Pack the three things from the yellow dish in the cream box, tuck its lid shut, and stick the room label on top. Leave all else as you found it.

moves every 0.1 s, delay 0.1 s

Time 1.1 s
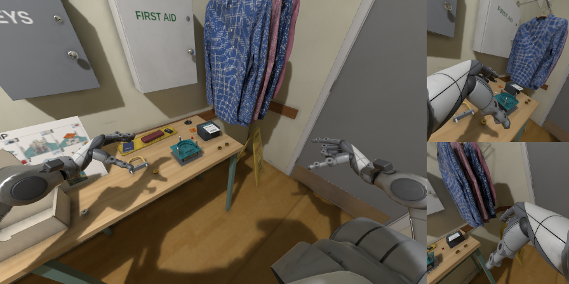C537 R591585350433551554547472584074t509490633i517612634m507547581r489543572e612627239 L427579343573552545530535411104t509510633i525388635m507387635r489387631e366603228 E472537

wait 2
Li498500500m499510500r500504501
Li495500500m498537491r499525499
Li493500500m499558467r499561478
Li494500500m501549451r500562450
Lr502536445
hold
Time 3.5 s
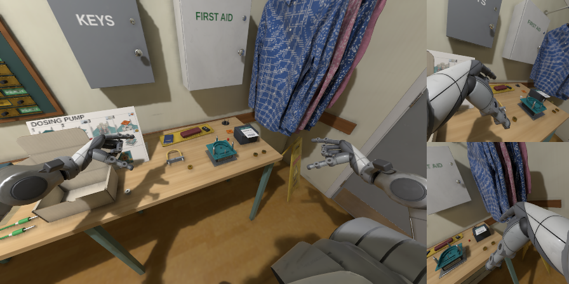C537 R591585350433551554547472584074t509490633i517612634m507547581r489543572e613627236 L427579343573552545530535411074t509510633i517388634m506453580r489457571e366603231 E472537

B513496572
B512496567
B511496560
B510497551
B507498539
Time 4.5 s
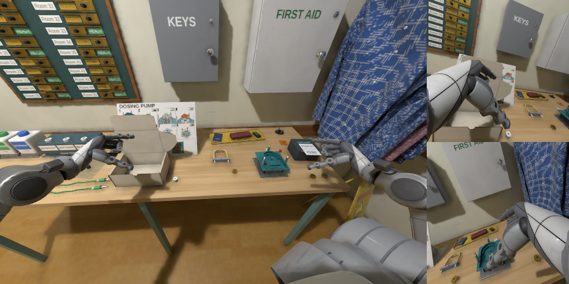C537 R591585350433551554547472584074t509490633i517612634m507547581r489543572e612627239 L427579342573552545529535411074t509510633i517388634m506453580r489457571e366603228 E472537

hold
hold
hold
hold
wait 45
R490503519498497497500t501504501i500492502 L491493499499499500500t501496500i500507501
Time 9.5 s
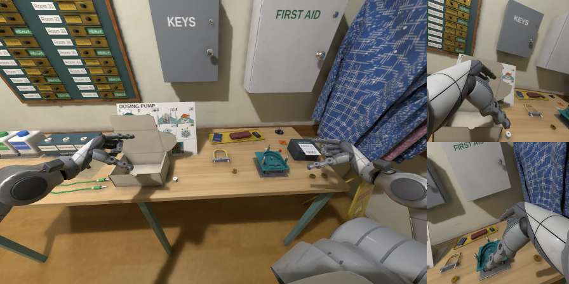C537 R591585350433551554547472584074t509490633i517612634m507547581r489543572e612627239 L427579343573552545530535411074t509510633i517388634m506453580r489457571e366603228 E472537

R480507540495494495500t501508501i499489502 L483486498498498501500t501492501i499510501
R476508549494494494500t502510501i500487501 L479484499497497502500t502490501i500512501
R476507549494494494500t502510500i500490500e515489556 L480484499498497501500t502490500i500510500
R476506547495494494500t501509500i500497500e510488558 L480483498498497501500t502490500i500510500
R476507547495494493500t501502500i500498500e508486556 L479484498498497501500t502490500i500510500
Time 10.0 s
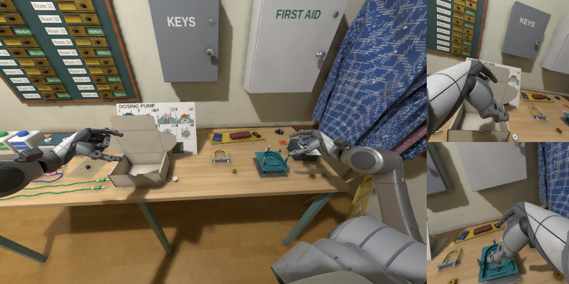C537 R579590371433561542535477591053t511503634i516596636m507547581r489543572e619623260 L417572342570555546533532411053t511497634i516404635m506453580r489457571e362597227 E472537

R476507547495494493500t501503500e504484556 L479484498498497501500t502490500i500511500
R476507547495494494500t500507500i500492500m500500499r500500499e500482555 L480484498497497501500t502489500i500511500
R476507547495494494500t500499500i500500499r500501500e497481555 L480484498497497501500t502490500i500505500
R476507548495494493500t500499500i500500499r500501500e492481555 L480483498498497502500t500498500i500501500
R476507548495494493500i500503500r500500501e487480555 L479484498498497502500t500494500i501510499m500500499r500500499
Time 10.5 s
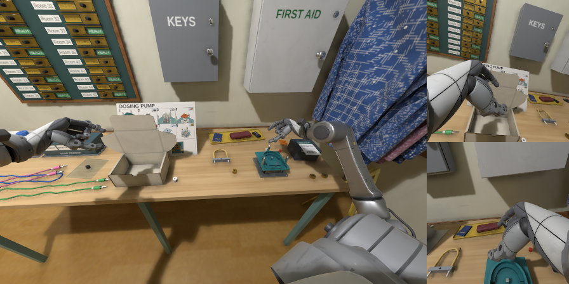C537 R566595397437573526521483596047t511507634i516593635m507547580r489544571e621614290 L406564342566559547537528412030t513482634i516417635m506453580r489457571e358588226 E472537

R476507547495494494500m500500501e483480553 L479484498498497501500t500503500i500501500m501500500r501500500
R476507548495494494500e479480552 L480484497498497501500t500499500i499500500m500500501
R476507548495494494500e474480551 L480484498498497501500t500497500i500501500m500500501
R475507548495494494500r500500499e469479550 L480484498497497501500t501483497i501516497m500500498r500500498
R475508547495495493500e464479549 L479484498497497501500t500499500i500499500m500500499r499500500
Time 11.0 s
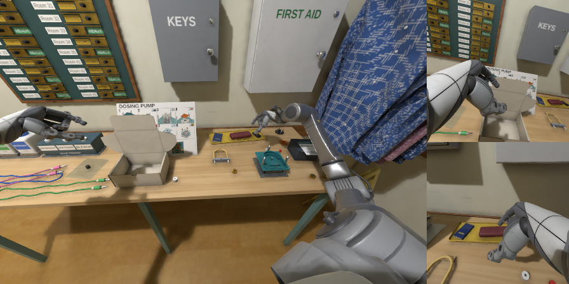C537 R553600423443582510506492599048t511506634i516595635m507547581r489543572e610603318 L395556341562562548542525413025t514479634i517422635m507453580r490457571e355579225 E472537

R478510547495494493500e460478547 L479484498498497502500t499503501m500500501
R482514547495494493500e458476542 L480484497498497501500t499507501r500500501
R493522539497498493500e465482531 L481484498498497501500m500500501
R504528529499502494500 L483486498498497501500
R506521516500503496500 L490490498
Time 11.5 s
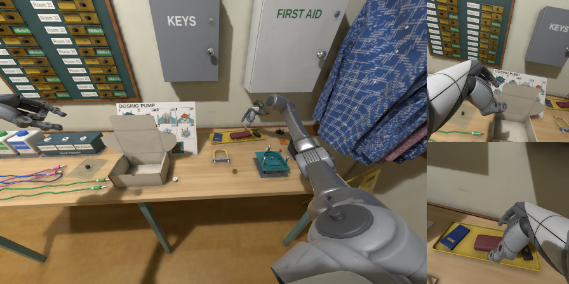C537 R546610446454589497497502600048t511506634i516595635m507547581r489543571e591591340 L384548340558566548546522414026t514479634i516420635m507453580r489457571e353571224 E472537

R503508506 L496495498
hold
R499499499501500499500
R499499499
hold
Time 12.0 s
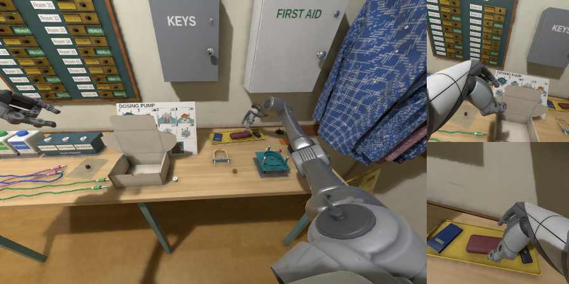C537 R547615449456590498499501600048t511506634i516595635m507547581r489543571e588590342 L382546340557566548547521414026t514479634i516419635m507453580r489457571e353569224 E472537

hold
hold
R500497498 L500499497
R500497497
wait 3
R497515500i500501500
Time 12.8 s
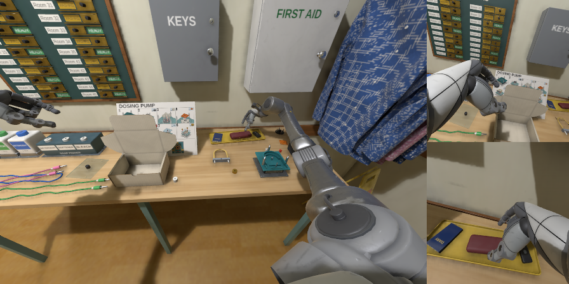C537 R547614449456590499499501600048t511506634i516595635m507547581r489543571e588590342 L382546340557566548547521414026t514479634i516419635m507453580r489457571e353569224 E472537

R494530500 L500499498
R495531500500501500500
R497525500
R497521499e498501500
R498517499e503495501
